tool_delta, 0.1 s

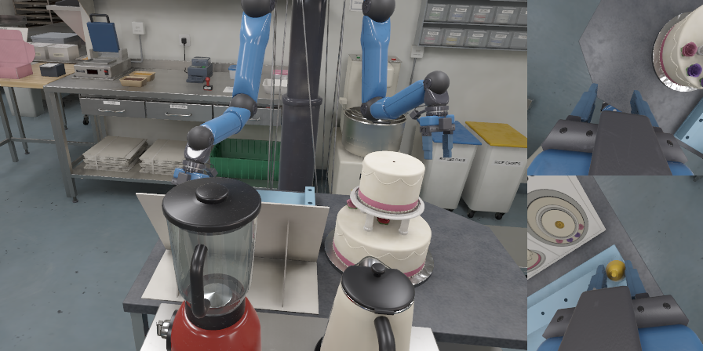R -218 627 1010, -21 88 -42, -90 0 44, 35. L 566 485 1165, 10 94 -34, -96 -1 -29, 62. Base. Camera 696, 1 44 90, 100 -3 0

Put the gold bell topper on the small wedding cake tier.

R509500483500500500485 L500500500 B500500500
